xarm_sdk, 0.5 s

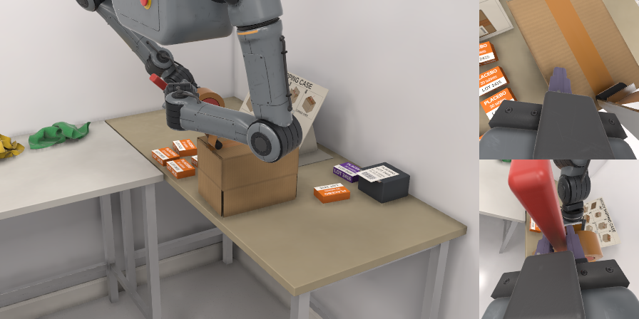R 123 228 358, 42 84 -36, 71 -5 71, 26. L 304 286 212, 53 -43 -73, -63 -77 0, 0. Base. Camera -678 -1369 972, 48 77 -41, 85 -53 1
right.set_servo_cartesian([123.1, 228.0, 357.6, 116.7, -37.8, 136.4])
right.set_gripper_position(237)
left.set_servo_cartesian([304.1, 285.6, 211.5, 179.8, -43.0, -39.2])
left.set_gripper_position(0)
base.move(0.0, 0.0, 0.0)

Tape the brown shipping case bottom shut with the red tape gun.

right.set_servo_cartesian([61.7, 231.3, 330.4, 111.6, -31.8, 139.4])
right.set_gripper_position(3)
left.set_servo_cartesian([303.5, 285.9, 200.7, 180.2, -42.0, -39.1])
base.move(-0.1, 0.2, 0.0)
